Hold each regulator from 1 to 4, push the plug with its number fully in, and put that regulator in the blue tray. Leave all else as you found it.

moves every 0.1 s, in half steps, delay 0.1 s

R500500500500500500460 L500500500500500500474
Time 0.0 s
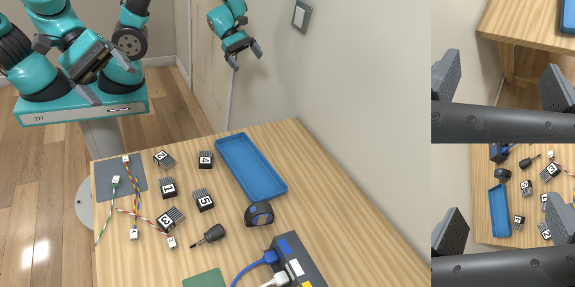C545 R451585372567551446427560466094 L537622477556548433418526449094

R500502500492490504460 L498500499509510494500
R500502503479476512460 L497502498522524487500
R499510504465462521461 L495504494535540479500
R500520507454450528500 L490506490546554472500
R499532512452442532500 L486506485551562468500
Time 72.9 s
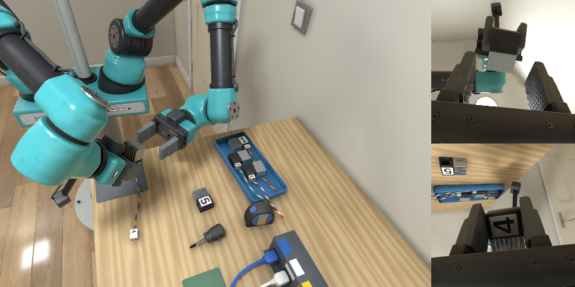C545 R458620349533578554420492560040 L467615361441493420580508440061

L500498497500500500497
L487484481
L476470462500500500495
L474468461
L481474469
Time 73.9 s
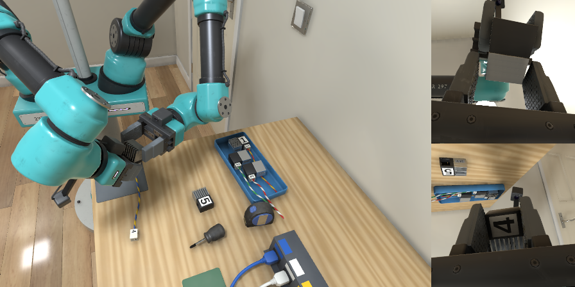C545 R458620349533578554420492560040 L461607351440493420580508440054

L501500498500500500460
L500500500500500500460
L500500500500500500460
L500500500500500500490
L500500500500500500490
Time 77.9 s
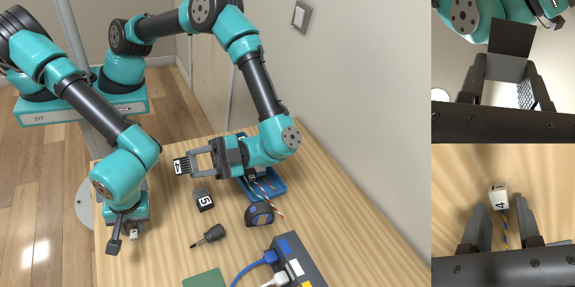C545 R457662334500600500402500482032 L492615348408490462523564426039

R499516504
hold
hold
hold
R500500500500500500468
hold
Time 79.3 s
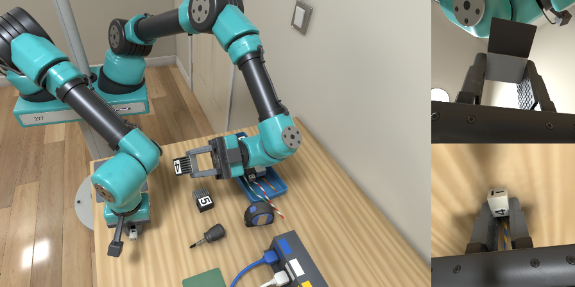C545 R457664335500600500402500481017 L492615348408490462523564426039

R501440506507502490500
R501422513515506483500
R500404527525510473500
R502396544529512467500 L498498499
R499392552531512465500 L482494491495500504500
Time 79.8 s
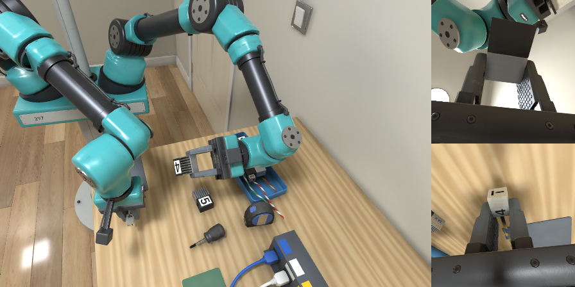C545 R457647338512599510402514486017 L492615348408490462523564426039

R499392559531510465500 L460490483492502507500
R498394563532510464500 L440484473492504507500
R500398564533512462500 L429480468491504506500
R500402557535514459500 L422480465491502506500
R501412546539514457500 L425482467492502507500
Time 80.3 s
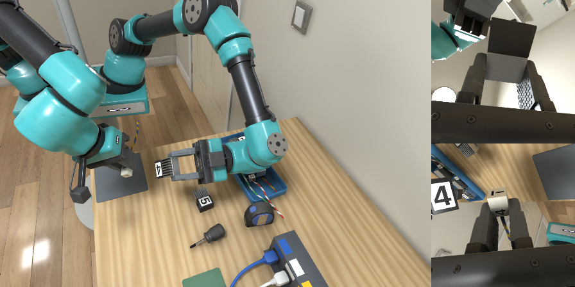C545 R457616355549580534413550508017 L478612342408482465518559421039

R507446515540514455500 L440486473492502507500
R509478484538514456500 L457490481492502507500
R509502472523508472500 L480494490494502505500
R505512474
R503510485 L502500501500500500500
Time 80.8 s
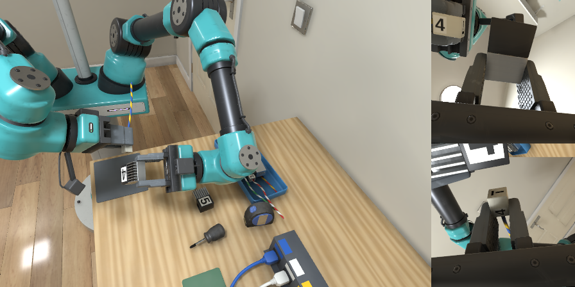C545 R459607356574549546434568532017 L466609336408476468514555418039

R500506493
hold
L500500500
R500500500
hold
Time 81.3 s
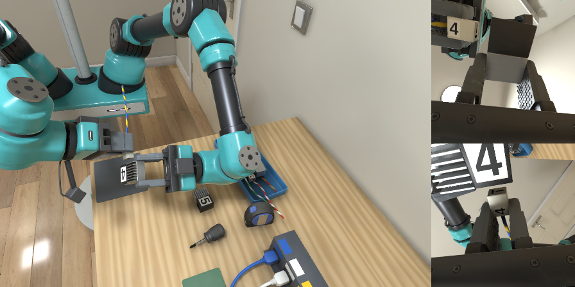C545 R459608354574549546435569533017 L466609336408476468514555418039

hold
hold
hold
R501506496494512505500
R502512494487520508500
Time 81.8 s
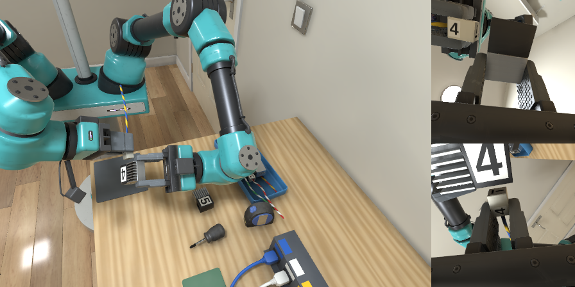C545 R459608354574549545435568533017 L466609336408476468514555418039

R502510494488516506500
R502506494
R502504494
R501504496
R501502496
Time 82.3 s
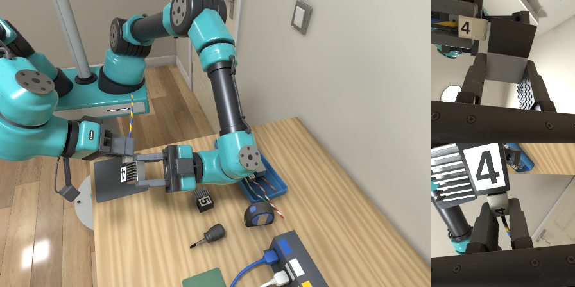C545 R460610352576555535435568535017 L466609336408476468514555418039

R501502496
R502504494 L499498502
R500506493 L500498503500502503500
R500504493500502500500 L500498503
hold
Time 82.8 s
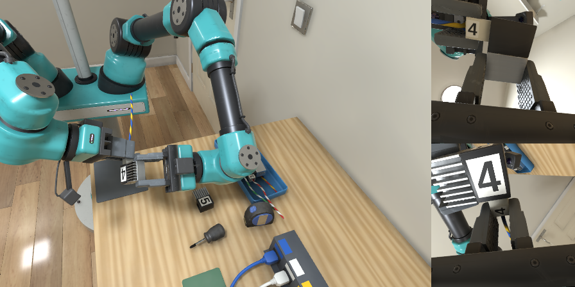C545 R460611351576554535435568535017 L466609336409475468514555418039

hold
hold
R500504493 L498496506
R500506490497502500500 L498494509503504502500
R501508488 L498494509502506504500
R501510486494502501500 L497492510502508504500
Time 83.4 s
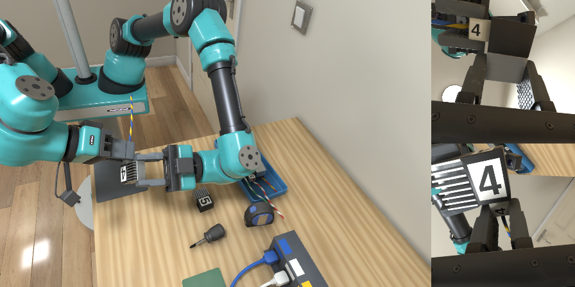C545 R460611351576554535436568535017 L466608337409475468514555418039

R500512483 L497492510504508505500
R501512481 L496490512
R501514478
R501512478 L497490515504510508500
R501512481 L497490515
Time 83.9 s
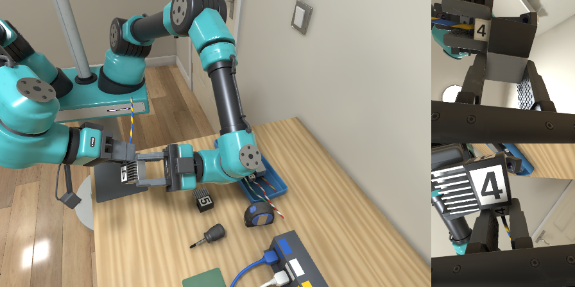C545 R460612350576555535435568534017 L466608337409475468514554417039

R500512480494504501500
R500512480
L494490515505512506500
hold
hold
R498508486499506502500 L493492510504508505500
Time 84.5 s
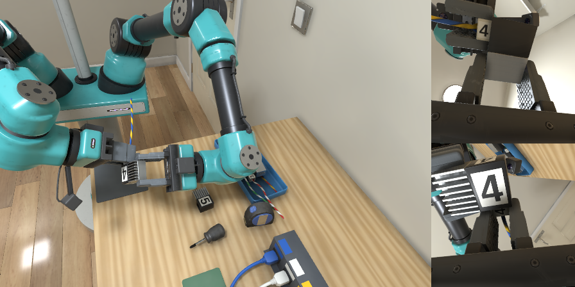C545 R460612350576554535435569533017 L466608337409475468514554417039

R497504490502504501500 L495496504503504502500
R498502496 L497500500502502501500
R500500500502502501500 L500502497500500500500
hold
R499498502 L500502497500498497500
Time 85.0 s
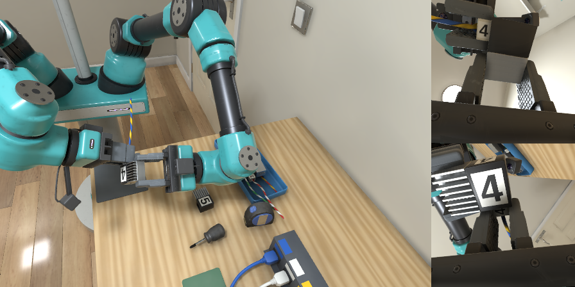C545 R460612349576554535435568534017 L466609336408475469513555417039

hold
R500498503
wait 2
R500500500 L501500498
R501500498500500500510 L500500500500498500500
R501500498500500500506
